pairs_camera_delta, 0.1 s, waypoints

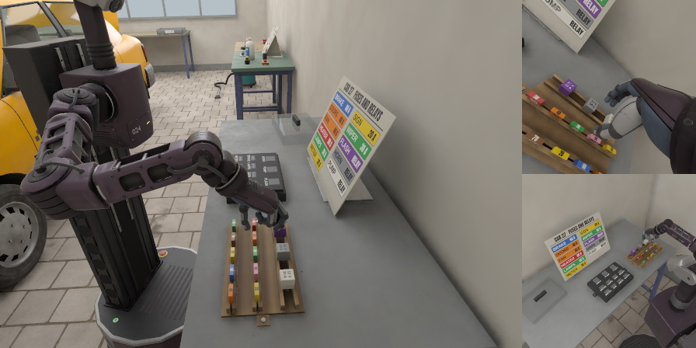R 2 104 612, 2 86 51, 100 -4 4, 45, tips 13 10 105, 20 68 105, 5 68 105, -8 34 56, -18 33 50. Base. Camera 526, -2 -86 -51

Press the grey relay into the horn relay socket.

position x=+46 y=+33 z=+31 rotation rx=+0.2 ry=+0.2 rz=+0.1 grip=-19 thumb thumb_x=+0 thumb_y=+7 thumb_z=-1 index index_x=+0 index_y=-5 index_z=-1 middle middle_x=+0 middle_y=-6 middle_z=-1 ring ring_x=+0 ring_y=+0 ring_z=-2 little little_x=+0 little_y=+0 little_z=-1 | base forward=+0 left=+0 turn_left=+0.0
